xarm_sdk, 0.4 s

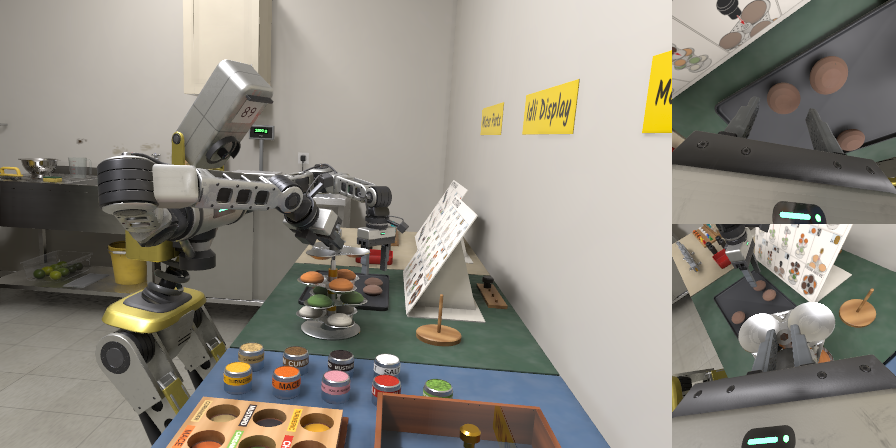R 414 -77 204, 30 76 -57, 93 -37 0, 20. L 451 270 62, 0 0 -100, -56 -83 0, 66. Base. Camera 688 -1154 441, -24 96 -17, 97 25 4
right.set_servo_cartesian([413.7, -77.4, 204.0, -179.9, -55.1, 68.2])
right.set_gripper_position(156)
left.set_servo_cartesian([450.6, 270.4, 61.6, 179.8, -0.1, -34.0])
left.set_gripper_position(508)
base.move(0.0, 0.0, 0.0)

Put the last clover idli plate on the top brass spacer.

right.set_servo_cartesian([413.5, -78.9, 180.0, -179.9, -55.0, 68.3])
right.set_gripper_position(0)
left.set_servo_cartesian([450.5, 270.5, 61.4, 179.8, -0.1, -34.0])
